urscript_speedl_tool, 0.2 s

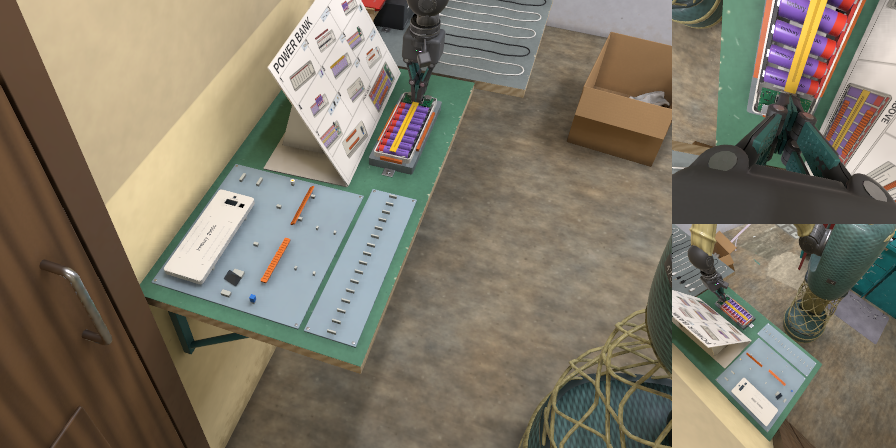R 162 873 1198, -1 100 -1, -93 -1 36, 0. Camera 926, -2 74 67, 100 3 0

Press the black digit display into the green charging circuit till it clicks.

speedl(in_tool([0.033, 0.007, -0.098, 0.00, 0.00, 0.00]), a=5)
rq_move(255)
